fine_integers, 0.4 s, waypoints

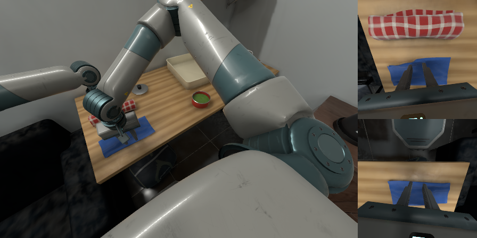R 443 3 54, 13 0 -99, 12 99 1, 34. L 563 20 54, -13 0 -99, 12 -99 -2, 34. Base. Head -34 54. Camera 117 -41 546, 49 -33 -81, -56 -83 0
44290,325,5354,1750,30098,73,3436,56263,1980,5363,-31160,-1934,2076,3405,0,0,0,-5908,9340

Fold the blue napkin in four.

45324,1171,5377,-11,30018,-17,3436,56102,1235,5403,-31354,-104,2185,3405,-3,1,1,-5908,9341
